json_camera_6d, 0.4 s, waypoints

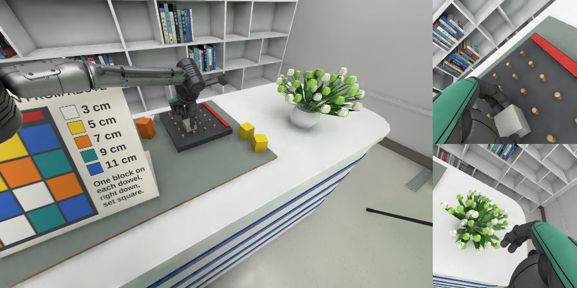R 467 -235 238, -1 75 66, -20 -64 74, 63, tips 15 8 125, 24 86 126, 6 85 125, -10 40 66, -21 39 59. L -100 -83 575, -2 75 67, 47 60 -65, 35, tips 16 -22 124, 24 -72 125, 7 -72 125, -10 -43 56, -22 -42 51. Base. Head 0 22. Camera 386, 0 -75 -66
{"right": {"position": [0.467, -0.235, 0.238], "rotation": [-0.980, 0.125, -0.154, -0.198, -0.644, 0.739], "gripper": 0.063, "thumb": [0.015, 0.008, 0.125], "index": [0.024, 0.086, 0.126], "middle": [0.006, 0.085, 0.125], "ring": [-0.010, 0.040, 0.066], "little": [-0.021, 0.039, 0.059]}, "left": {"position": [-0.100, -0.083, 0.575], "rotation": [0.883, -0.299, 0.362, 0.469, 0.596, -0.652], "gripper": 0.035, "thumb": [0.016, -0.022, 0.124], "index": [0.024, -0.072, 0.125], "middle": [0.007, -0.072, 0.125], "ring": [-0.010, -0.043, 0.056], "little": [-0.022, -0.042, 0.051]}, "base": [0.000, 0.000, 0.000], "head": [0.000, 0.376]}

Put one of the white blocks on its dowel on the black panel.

{"right": {"position": [0.467, -0.235, 0.238], "rotation": [-0.980, 0.125, -0.154, -0.198, -0.644, 0.739], "gripper": 0.063, "thumb": [0.015, 0.008, 0.125], "index": [0.024, 0.085, 0.126], "middle": [0.006, 0.085, 0.125], "ring": [-0.010, 0.040, 0.065], "little": [-0.021, 0.039, 0.059]}, "left": {"position": [-0.100, -0.083, 0.574], "rotation": [0.883, -0.299, 0.362, 0.469, 0.595, -0.652], "gripper": 0.039, "thumb": [0.016, -0.019, 0.124], "index": [0.024, -0.075, 0.125], "middle": [0.007, -0.073, 0.125], "ring": [-0.010, -0.043, 0.056], "little": [-0.021, -0.042, 0.051]}, "base": [0.000, 0.000, 0.000], "head": [-0.001, 0.376]}
